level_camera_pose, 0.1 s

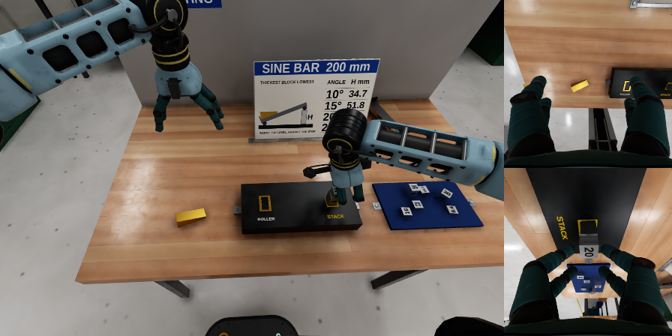R 242 512 311, 32 95 2, -3 -1 100, 35, tips 18 -26 131, 19 26 131, -19 24 131, -19 -24 131. L -140 352 398, 0 100 0, 100 0 5, 112, tips 19 66 131, 19 -66 131, -19 -66 131, -19 66 131. Base. Camera 1515, 0 80 60, 100 0 0
R561628328532595502497499600035t500500500i500500500m500500500r500500500 L465588349500600500600500505112t500500500i500500500m500500500r500500500 B500500500

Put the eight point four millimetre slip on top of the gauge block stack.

R561626328532595502497499600035t500499500m500501500r500499501
